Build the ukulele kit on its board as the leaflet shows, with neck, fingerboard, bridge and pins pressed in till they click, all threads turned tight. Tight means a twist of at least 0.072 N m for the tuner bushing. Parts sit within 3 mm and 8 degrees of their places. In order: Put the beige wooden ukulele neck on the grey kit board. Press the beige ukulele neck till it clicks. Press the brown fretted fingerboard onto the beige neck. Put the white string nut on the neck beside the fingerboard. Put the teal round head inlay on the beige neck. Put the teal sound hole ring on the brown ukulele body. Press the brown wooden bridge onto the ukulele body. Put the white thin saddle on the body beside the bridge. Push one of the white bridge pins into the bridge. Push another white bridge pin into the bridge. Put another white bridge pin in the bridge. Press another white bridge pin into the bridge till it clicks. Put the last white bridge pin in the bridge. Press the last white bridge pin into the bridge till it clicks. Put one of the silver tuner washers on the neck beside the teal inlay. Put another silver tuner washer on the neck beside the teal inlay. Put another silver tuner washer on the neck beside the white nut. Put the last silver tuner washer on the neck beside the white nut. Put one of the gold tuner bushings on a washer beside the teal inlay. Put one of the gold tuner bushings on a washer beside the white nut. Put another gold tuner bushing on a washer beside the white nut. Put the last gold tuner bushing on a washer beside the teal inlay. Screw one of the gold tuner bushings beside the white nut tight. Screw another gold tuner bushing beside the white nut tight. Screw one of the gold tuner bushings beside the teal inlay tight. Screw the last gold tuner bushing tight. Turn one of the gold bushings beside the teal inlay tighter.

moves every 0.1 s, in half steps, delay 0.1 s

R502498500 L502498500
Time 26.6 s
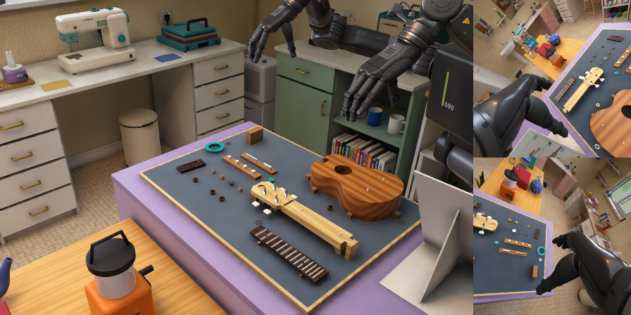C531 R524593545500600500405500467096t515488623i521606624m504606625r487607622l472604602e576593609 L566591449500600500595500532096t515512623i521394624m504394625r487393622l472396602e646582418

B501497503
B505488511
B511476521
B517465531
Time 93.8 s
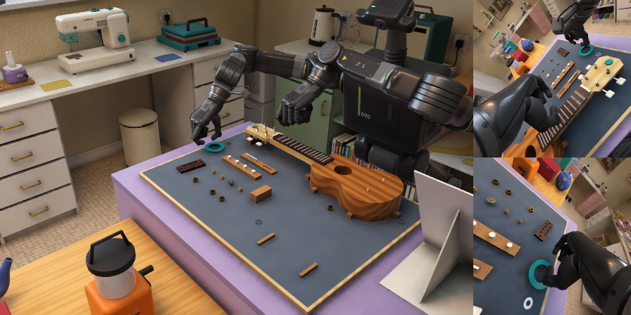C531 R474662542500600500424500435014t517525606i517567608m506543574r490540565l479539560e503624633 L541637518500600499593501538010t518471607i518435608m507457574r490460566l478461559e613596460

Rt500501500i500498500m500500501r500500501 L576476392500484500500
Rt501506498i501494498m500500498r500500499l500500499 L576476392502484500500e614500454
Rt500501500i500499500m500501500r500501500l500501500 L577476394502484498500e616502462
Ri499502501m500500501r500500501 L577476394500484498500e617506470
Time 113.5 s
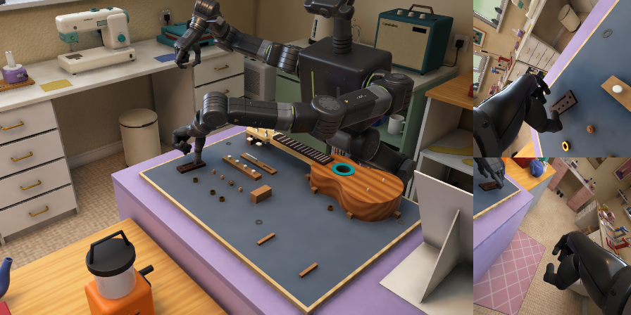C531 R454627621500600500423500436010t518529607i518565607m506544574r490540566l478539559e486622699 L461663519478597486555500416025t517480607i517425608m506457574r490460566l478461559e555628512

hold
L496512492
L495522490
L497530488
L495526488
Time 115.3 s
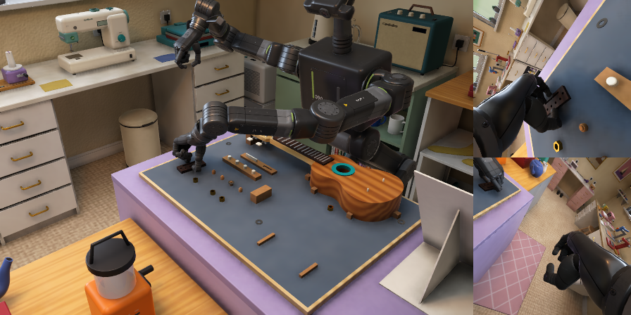C531 R454628621500600500423500436010t518529607i518565607m506544574r490540566l478539559e486622699 L461669518478597486554500416016t517476606i517433607m507456573r490460565l479460558e555632512

Lt501487496i502513495m500500497r500500497
Lm500500497r500500497l500500498
L494500494m500500497r500500497l500500498
L494488494m500500497r500500497l500499498
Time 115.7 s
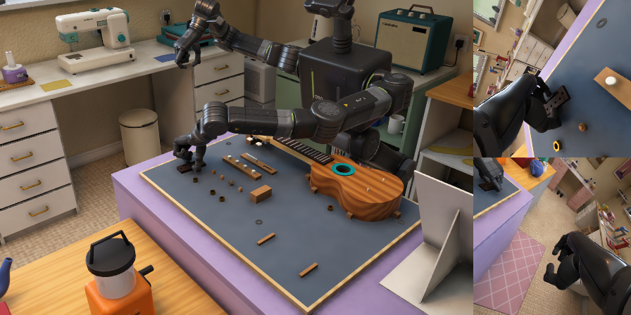C531 R454627621500600500423500436010t518529607i518565607m506544574r490540566l478539559e486622699 L461669518478597486554500416016t517475607i517433608m507456569r490460562l479460556e555632512

L498472492
L517458485m500500497r500499497l500499498
L545454474e557478433
L578462456500498500500m500500497l500499498e589486405
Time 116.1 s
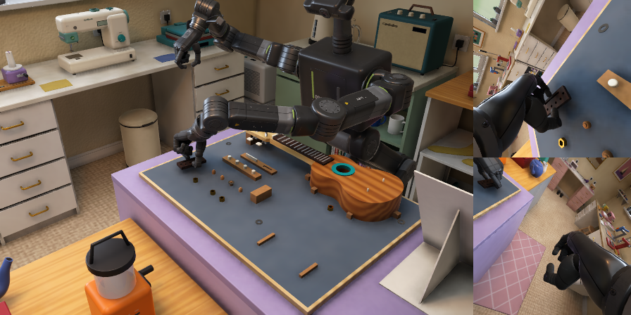C531 R454628621500600500423500436010t518529607i518565607m506544574r490540566l478539559e486622699 L464663517478597485554500416016t517475607i517433608m507456566r490459558l479459553e559629507

L601474443502496498500t500487494m500499498r499499498l500499498e611496400
L615488436502496498500e623504405
L617490436502496498500e626504419
L619490438r500498499e629504431
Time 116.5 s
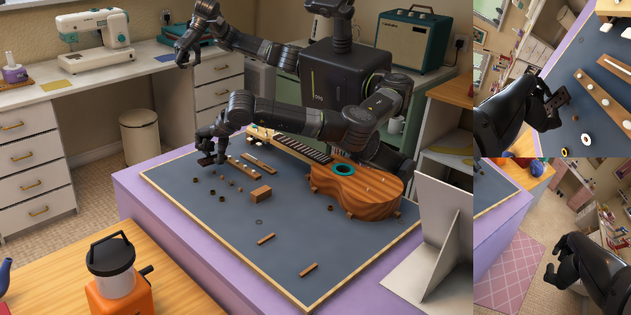C531 R454627621500600500424500436010t518529607i518565607m506544574r490540566l478539559e486622699 L484658507479597485556499417016t517475607i517433608m507455563r490458556l478458551e580629491

L619490438502496500500e629502443
L619492436e628502455
L621492436502496498500e628500465
L623492433e627500475
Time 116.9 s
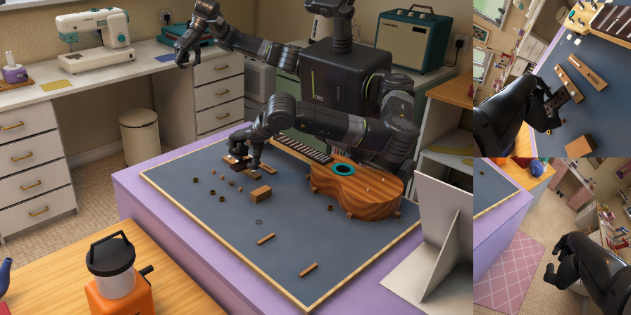C531 R454627621500600500423500436010t518529607i518565607m506544574r490540566l478539559e486622699 L504655497478596484558500419016t517475607i517433608m507455563r490457555l478458551e598630483

L621490436502496498500e625498483
L619490436e624498494
L619492436500496498500e622498502
L619490436e615496508
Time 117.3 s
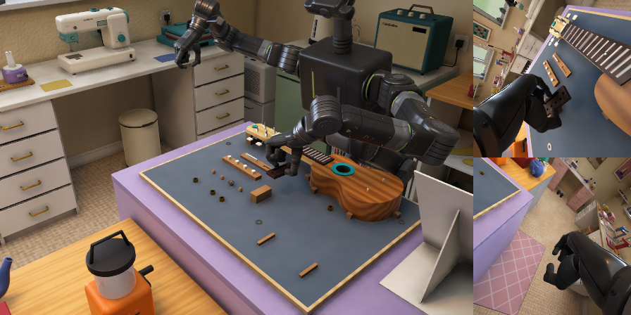C531 R454627621500600500423500436010t518529607i518565607m506544574r490540566l478539559e486622699 L531653484479597484560500420016t517475607i517433608m507455563r490457555l478458551e625631480

L623492437502496498500e617496516
L623490443502496498500e613494522
L626490451e614492530
L624492467500496500500
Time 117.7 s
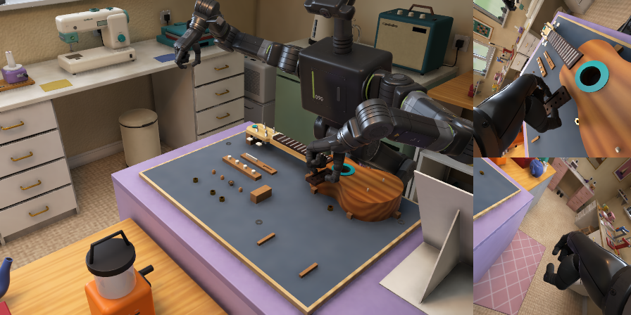C531 R454627621500600500423500436010t518529607i518565607m506544574r490540566l478539559e486622699 L555651473480597484563500422016t517475607i517433608m507455563r490457555l478458551e645630483

L617492480
L602496493
R498502498 L584502496502498498500
L554512497
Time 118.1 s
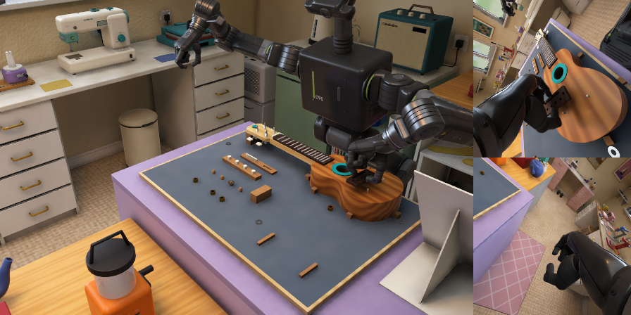C531 R454627621500600500423500436010t518529607i518565607m506544574r490540566l478539559e486622699 L578649470480596483564500423016t517475607i517433608m507455563r490457555l478458551e661629491

L528518497
L510516497
hold
hold
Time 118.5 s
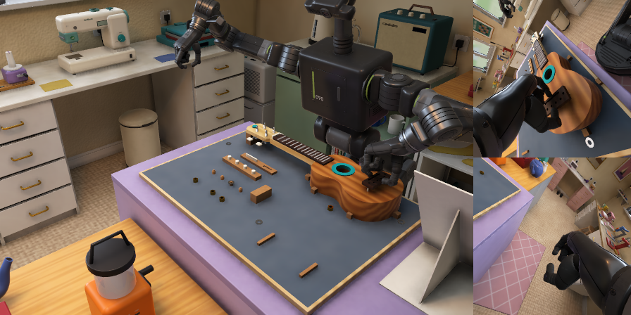C531 R454628621500600500423500436010t518529607i518565607m506544574r490540566l478539559e486622699 L583651470481597484564500423016t517475607i517433608m507455563r490457555l478458551e665629493

hold
hold
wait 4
L498504496500500498500
L496508496502498494500
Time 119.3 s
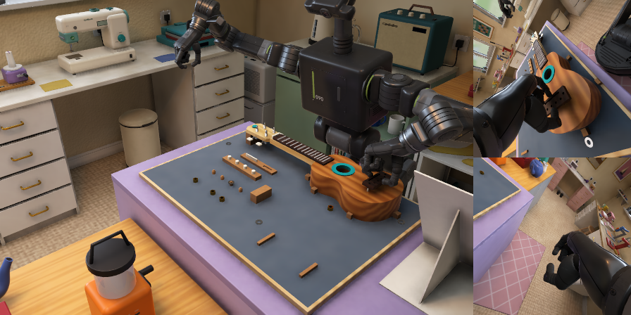C531 R454628621500600500423500436010t518529607i518565607m506544574r490540566l478539559e486622699 L583651470481597484564500423016t517475607i517433608m507455563r490457555l478458551e664629492

L496510496
L498508496502500496500
L498506496
L498506498
